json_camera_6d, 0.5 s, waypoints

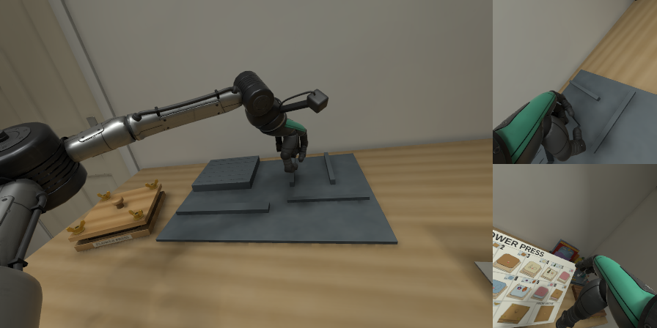R 448 -61 -94, 44 61 66, 46 -78 42, 96, tips 15 -12 123, 21 106 124, 4 106 125, -13 107 122, -28 104 102. L 119 6 524, 21 88 42, -53 46 -71, 13, tips 18 -27 106, 17 -67 108, 6 -43 74, -10 -40 66, -21 -39 59. Base. Head 39 11. Camera 332, -19 -89 -42
{"right": {"position": [0.448, -0.061, -0.094], "rotation": [-0.774, -0.120, 0.622, 0.460, -0.781, 0.422], "gripper": 0.096, "thumb": [0.015, -0.012, 0.123], "index": [0.021, 0.106, 0.124], "middle": [0.004, 0.106, 0.125], "ring": [-0.013, 0.107, 0.122], "little": [-0.028, 0.104, 0.102]}, "left": {"position": [0.119, 0.006, 0.524], "rotation": [0.820, 0.079, -0.567, -0.534, 0.460, -0.709], "gripper": 0.013, "thumb": [0.018, -0.027, 0.106], "index": [0.017, -0.067, 0.108], "middle": [0.006, -0.043, 0.074], "ring": [-0.010, -0.040, 0.066], "little": [-0.021, -0.039, 0.059]}, "base": [0.000, 0.000, 0.000], "head": [0.679, 0.193]}

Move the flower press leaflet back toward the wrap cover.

{"right": {"position": [0.452, -0.060, -0.095], "rotation": [-0.776, -0.124, 0.619, 0.461, -0.781, 0.421], "gripper": 0.096, "thumb": [0.015, -0.012, 0.123], "index": [0.021, 0.106, 0.124], "middle": [0.004, 0.106, 0.125], "ring": [-0.013, 0.107, 0.122], "little": [-0.028, 0.104, 0.102]}, "left": {"position": [0.121, 0.006, 0.522], "rotation": [0.821, 0.083, -0.565, -0.534, 0.460, -0.709], "gripper": 0.013, "thumb": [0.018, -0.027, 0.106], "index": [0.017, -0.067, 0.108], "middle": [0.007, -0.044, 0.074], "ring": [-0.010, -0.040, 0.065], "little": [-0.020, -0.038, 0.059]}, "base": [0.046, -0.115, -0.114], "head": [0.679, 0.193]}
